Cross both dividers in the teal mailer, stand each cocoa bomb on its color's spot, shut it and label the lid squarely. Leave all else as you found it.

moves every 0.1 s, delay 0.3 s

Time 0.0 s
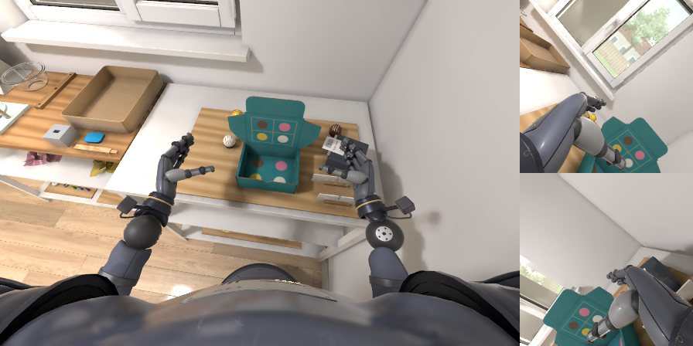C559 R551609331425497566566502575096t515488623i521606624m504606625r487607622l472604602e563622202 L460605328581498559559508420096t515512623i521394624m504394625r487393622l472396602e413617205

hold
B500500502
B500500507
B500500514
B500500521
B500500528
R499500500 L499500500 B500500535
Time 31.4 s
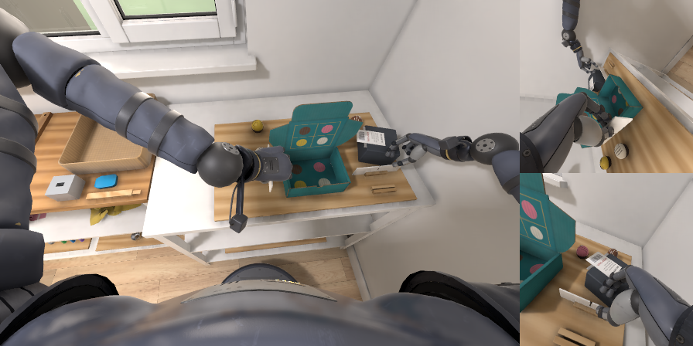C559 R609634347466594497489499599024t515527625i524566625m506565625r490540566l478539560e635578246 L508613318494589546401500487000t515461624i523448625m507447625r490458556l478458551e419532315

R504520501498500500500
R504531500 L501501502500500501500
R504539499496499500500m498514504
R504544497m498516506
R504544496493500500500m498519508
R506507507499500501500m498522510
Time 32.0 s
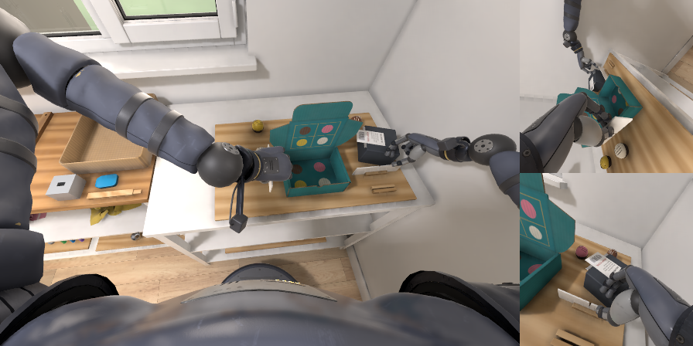C559 R610635349466594500489496599022t515527625i524566625m507562623r490540566l478539560e635581248 L508613318494588546401500487000t515461624i523448625m507447625r490458556l478458551e420532316

Rm497523511
Rm496523509
R504510503m496526508
R503511502498501500500m496526508
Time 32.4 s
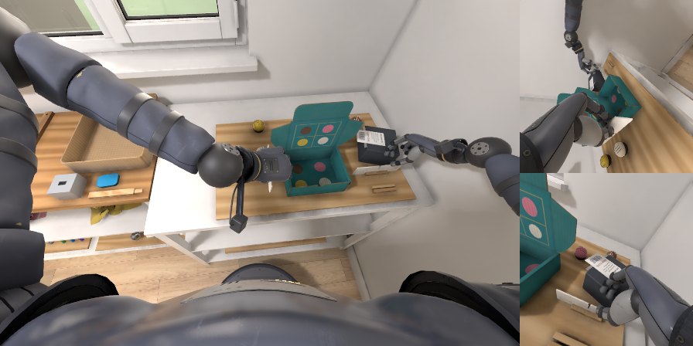C559 R611636350467594503488493599021t515527625i524566625m507560622r490540566l478539560e635582248 L508613318494588547401500487000t515461624i523448625m507447625r490458556l478458551e421532317

R503512503t500503500i500499500m498521507
R503508502t500505499m501506502
R502501499t501509498i500497499m501500500r500501498l501501498
R496492497499500498500t500501500i500498500m501502501r500501500l501500500
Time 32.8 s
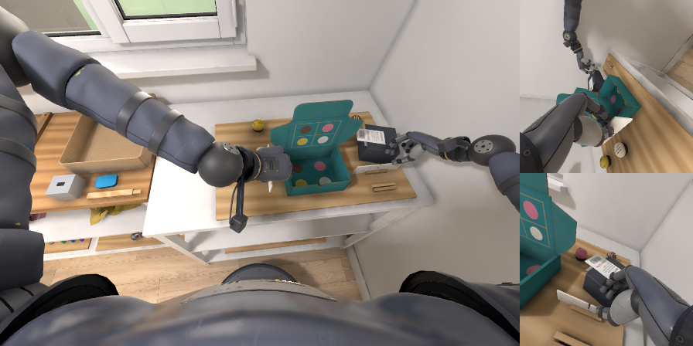C559 R611635350466594503488492599021t515527625i524566625m505561625r490540566l478539560e634582248 L508612318493588546401499487000t515461624i523448625m507447625r490458556l478458551e420532316

R488482496501500494500m500502501
R478482496503500490500r500500501l500500501
R471491498506500488500
R468506498507500489500m500499500
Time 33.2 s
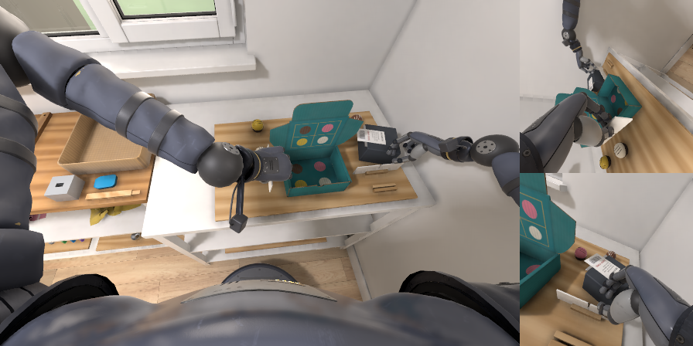C559 R609634348468595503489493599014t515534624i524563625m506562625r490541565l479539559e634578244 L507613317493589546401499487000t515461624i523448625m507447625r490458556l478458551e418532313

R468519494506500492500
R473524492504501495500
R480520491502502497500
R488513494501502498500
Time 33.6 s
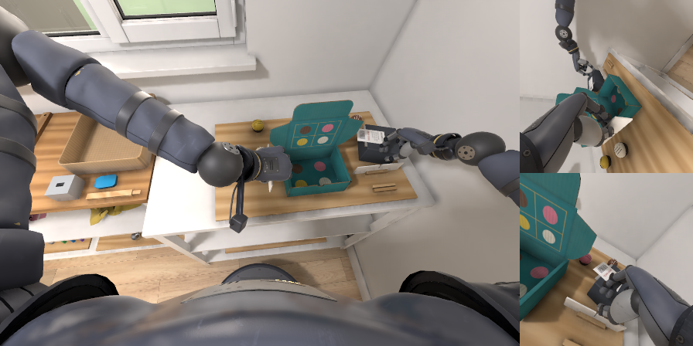C559 R599630347483598510487488598018t515531625i524563625m506563626r490541566l479539560e636574244 L508613318493588546401499487000t515461624i523448625m507447625r490458556l478458551e419532314

R495505497
hold
Lt504483494i499510496m499505498
hold
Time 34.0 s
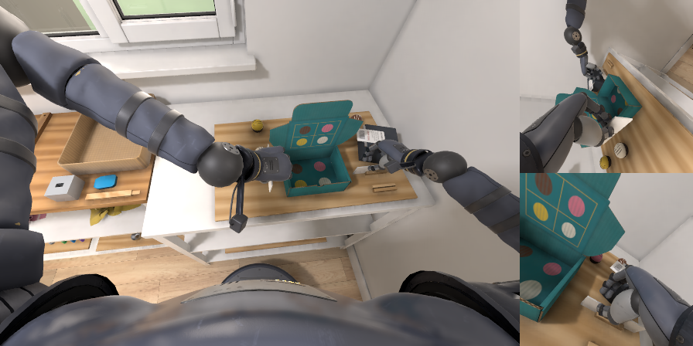C559 R590638344489598514489485598017t515531625i524563625m506562626r490541566l479539560e631585241 L508613318493588546401499487000t515461624i523448625m507447625r490458556l478458551e418532314

R501503500501500500500
R501508501502499500500
R500511501
R500510501501499500500
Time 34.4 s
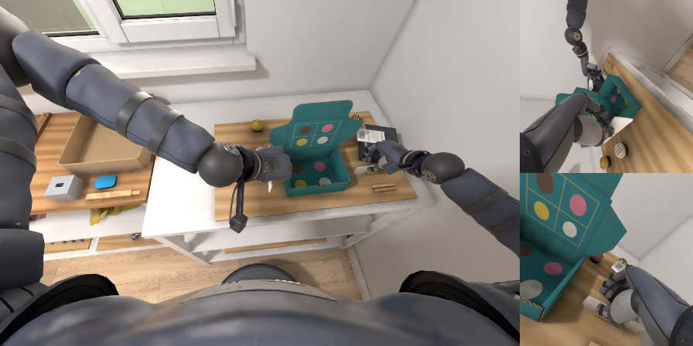C559 R590639344489598514489485598017t515531625i524563625m506562626r490541566l479539560e631585240 L507613318493589546401499487000t515460624i525449625m506446625r490458556l478458551e418532314

R500510500
R500510499
R500506500
R500502500
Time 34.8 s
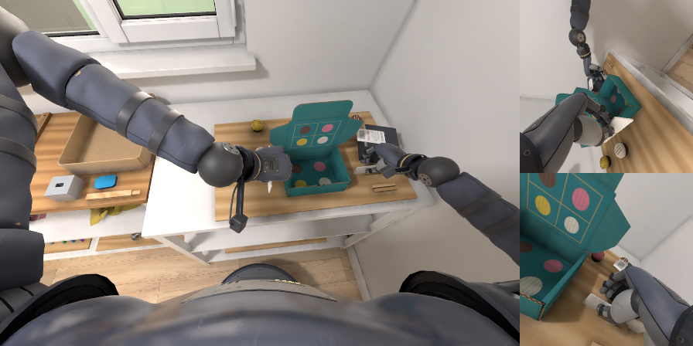C559 R590642344489598516488482598017t515531625i524563625m506562626r490541566l479539560e630587240 L508613318493588546401499487000t515460624i525449625m506446625r490458556l478458551e418532314

hold
hold
Rt500502500m500498500
Rt500506500i500495500m500494500
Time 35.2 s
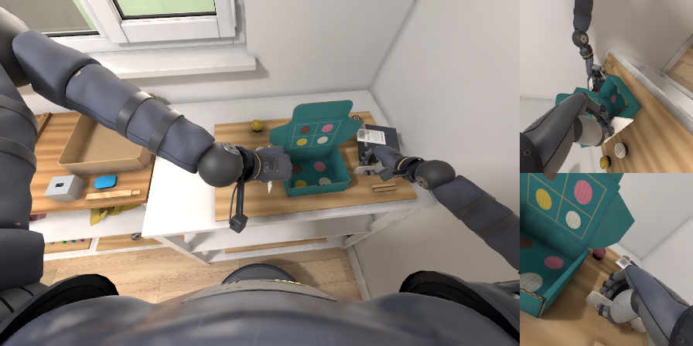C559 R590645344489598516488482598017t515531625i524563625m506562626r490541566l479539560e629589240 L508613318493588546401499487000t515460624i525449625m506446625r490458556l478458551e418532314

hold
Rt500506500i500495500m500494500
Rt500505500i500495500m500494500
Rt500505500i500495500m500494499
Ri500494500m500498499
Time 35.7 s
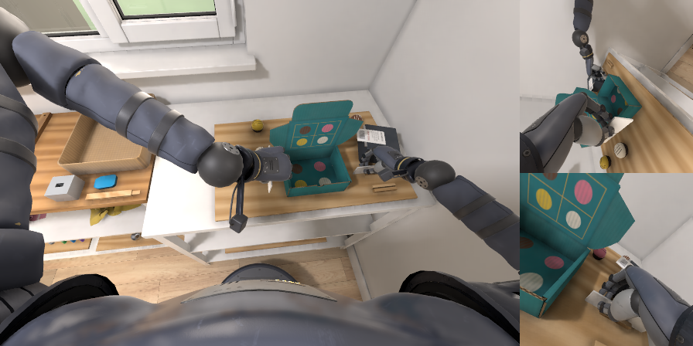C559 R590645344489598516488482598007t515536625i524559625m506557626r490541566l479539560e629589240 L508613318493588546401499487000t515460624i525449625m506446625r490458556l478458551e418532314

Ri500498500m500497499
Rt501510496i499497498m499494497r500500499l500500499
R500501500t502517494i498495497m499491496r500500497l500500497
Rt502519492i498493497m499490495l501500497
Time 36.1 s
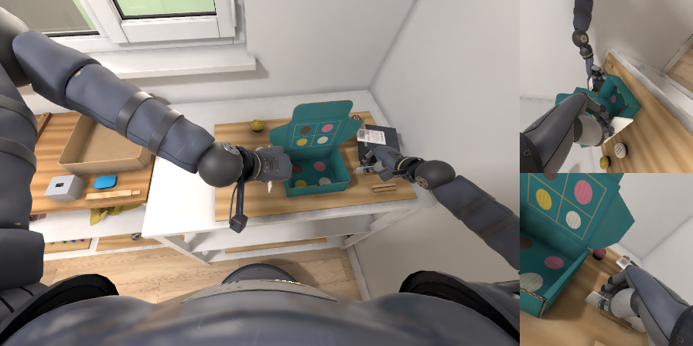C559 R590645344489598516488482598000t515539625i524554626m507554626r490541566l479539560e629589240 L508613318493588546401499487000t515460624i525449625m506446625r490458556l478458551e418532314

Rr500500497
Ri499492497r500500497l501501498
Rm498489495l501500498
Rr500500497l500500498
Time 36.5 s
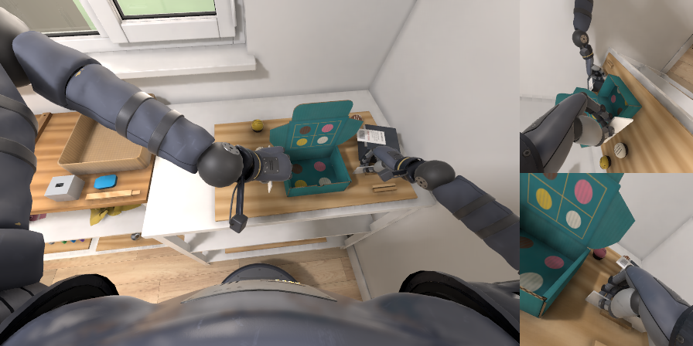C559 R590645344489598516488482598000t515541624i523554625m507553626r490540563l479539557e629589240 L508613318493588546401499487000t515460624i525449625m506446625r490458556l478458551e418532314

Rl500500498
Ri498493497r500501497l500500498
R500493500
R500483500r500501498l500501498
R499474500499501500500
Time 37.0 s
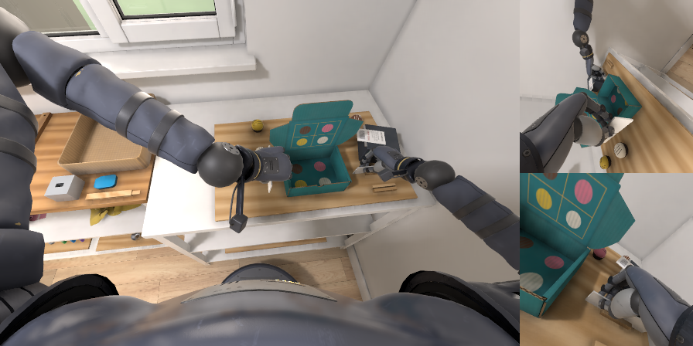C559 R590645344489598516488482598000t515540624i524553625m505553626r490540560l479540554e629589240 L508613318493588546401499487000t515460624i525449625m506446625r490458556l478458551e418532314

R498469500r500501498
R489467495497503500500
R475467487493505500500r499501499l500501499 Li496510496m500506497
R462472485491504501500 L495500499
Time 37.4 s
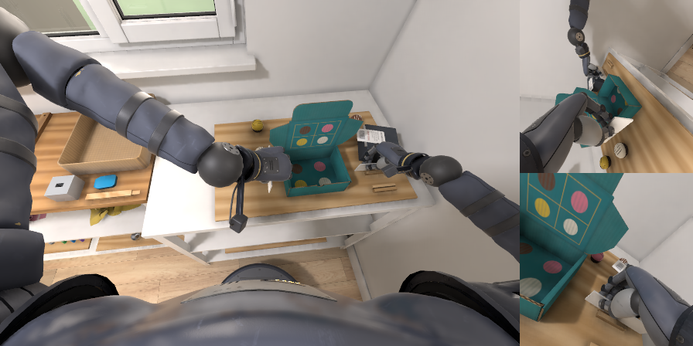C559 R590639344489598516488483598000t515540624i524554625m505552626r490541557l478541552e631585240 L508613318493588546401499487000t515460624i525449625m506446625r490458556l478458551e418532314

R453480488491500502500 L488500498
R448485494492498502500 L482500498
R446487499494498500500 L481500499
R446487503497498499500 L482500498
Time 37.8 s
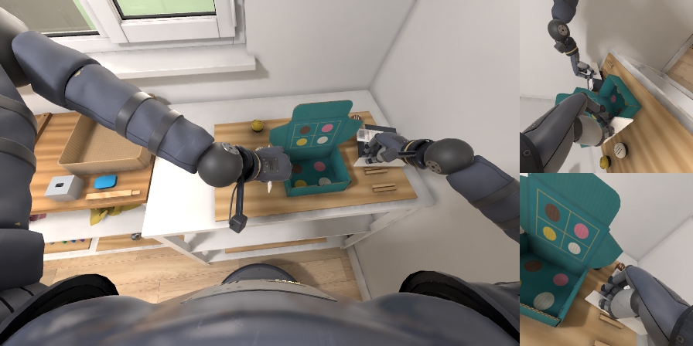C559 R581626340489599508493491599000t515540624i524554625m505552626r490542556l478542551e631584244 L507613318493588546401499487000t515460624i524449626m507446625r490458556l478458551e417532314

R446488505499498498500 L483500498
R446491506500499498500 L488500498
R445495506500499498500
R454509505500498499500
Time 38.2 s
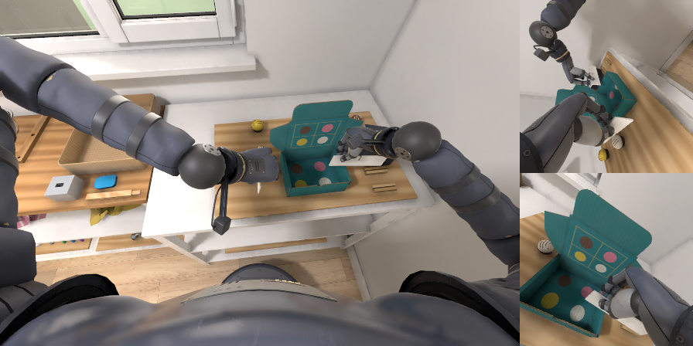C559 R558620338488599500491499600000t515540624i524554625m505552626r490542556l478542551e622596260 L499613317493588546401499487000t515460624i524449626m507446625r490458556l478458551e410532310

R469526503500498499500
R484536500500498500500
R494537499
R500535499
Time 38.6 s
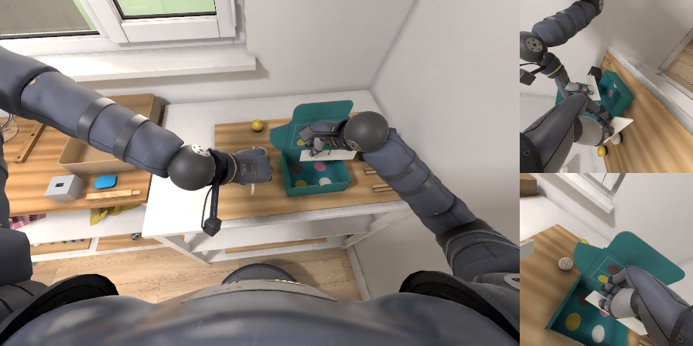C559 R536619340491600499489500599000t515540624i524554625m505552626r490542556l478542551e605606276 L497613316493588546401499487000t515460624i524449626m507446625r490458556l478458551e406532308

R501531499500500500500t501518493r500501500
R500522499
hold
R500501500
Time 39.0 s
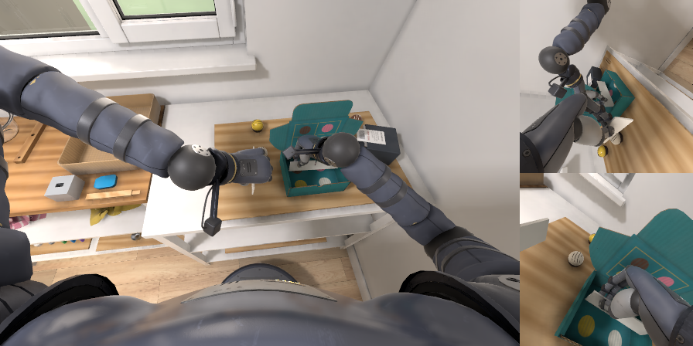C559 R531634340491600499487500599000t515540624i524554625m505552626r490542556l478542551e601611271 L496613316493588546401499487000t515460624i524449626m507446625r490458556l478458551e406532309

hold
hold
hold
L499500500
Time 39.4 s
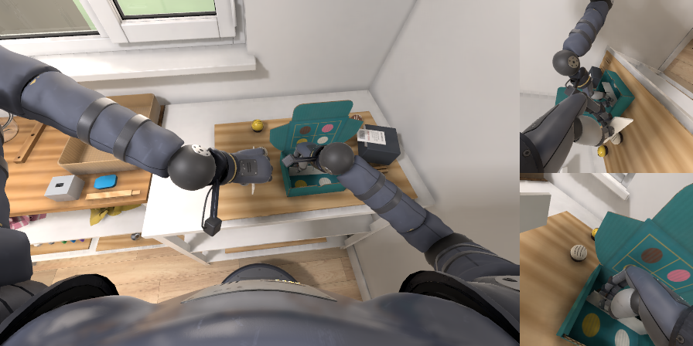C559 R531640340491600499487500599000t515540624i524554625m505552626r490543556l478542551e601612269 L496613316493588546401499487000t515460624i524449626m507446625r490458556l478458551e406532309

L498500499
hold
L499500499
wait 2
R500503499505499500500
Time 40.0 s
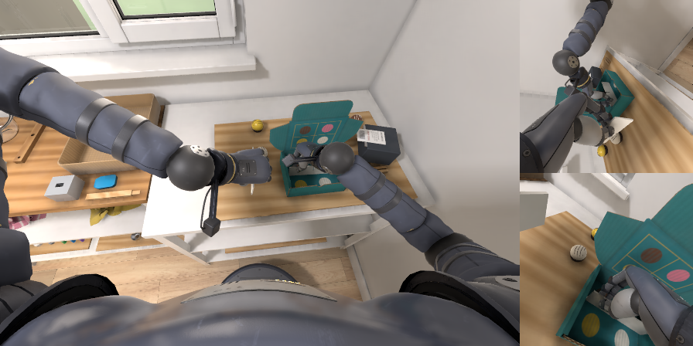C559 R531640340491600499487500599000t515540624i524554625m505552626r490543556l478542551e601612269 L496613316493588546401499487000t515460624i524449626m507446625r490458556l478458551e406532308

R500507498509498500500 Lt504483494i496511495
R500508496509498500500
R500507497508498500500
R500506499506499500500
